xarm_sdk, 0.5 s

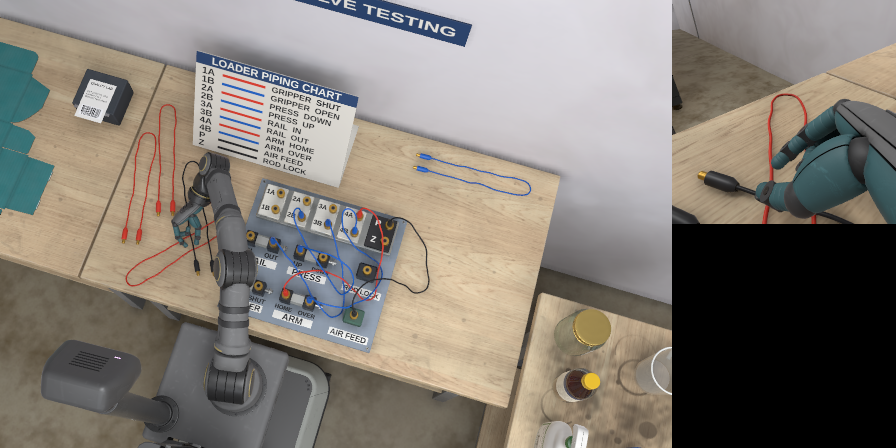R 369 228 34, -62 -35 -70, -49 87 0, 7, tips 12 25 104, 13 53 105, 5 36 62. Base. Camera -38 -256 1957, 28 7 -96, 29 -96 2
arm.set_servo_cartesian([368.8, 228.2, 33.6, -179.9, -45.6, -150.7])
arm.set_gripper_position(72)
arm.move_thumb(12.3, 25.2, 104.5)
arm.move_index(13.1, 53.0, 105.1)
arm.move_middle(5.2, 36.3, 62.0)
base.move(0.0, 0.0, 0.0)

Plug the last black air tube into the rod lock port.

arm.set_servo_cartesian([350.1, 218.3, 12.5, -179.9, -45.5, -150.7])
arm.set_gripper_position(70)
arm.move_thumb(12.5, 25.7, 104.1)
arm.move_index(13.1, 52.8, 105.0)
arm.move_middle(5.2, 36.3, 61.6)
base.move(0.1, 0.2, 0.0)
